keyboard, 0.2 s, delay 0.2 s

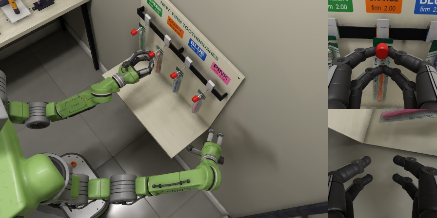R 301 1129 355, 27 64 72, 23 -77 60, 36, tips 18 -26 147, 18 26 146, -18 26 147, -18 -26 147. L 47 1071 684, 75 -5 66, 66 0 -75, 14, tips 18 14 145, 18 -16 146, -18 -3 145, -18 6 145. Base. Camera 1389, 9 92 39, 100 -10 0

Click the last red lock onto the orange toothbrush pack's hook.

R> x1 L> x14
